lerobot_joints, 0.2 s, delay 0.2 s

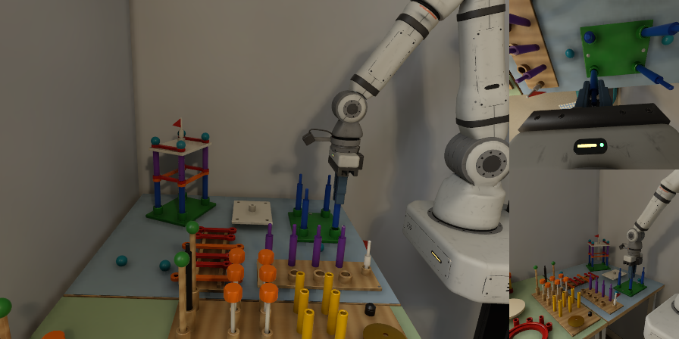R joints 1 6 141 0 33 -3, 374 -7 107, 0 0 -100, 2 -100 0, 15. Torso joints 404. Camera 585 856 433, 0 -96 -29, -100 -1 4
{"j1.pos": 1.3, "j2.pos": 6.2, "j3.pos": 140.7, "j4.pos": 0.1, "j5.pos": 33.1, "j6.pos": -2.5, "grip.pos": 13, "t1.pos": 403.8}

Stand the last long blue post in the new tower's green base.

{"j1.pos": 1.4, "j2.pos": 7.5, "j3.pos": 141.5, "j4.pos": 0.2, "j5.pos": 31.0, "j6.pos": -2.6, "grip.pos": 0, "t1.pos": 403.8}
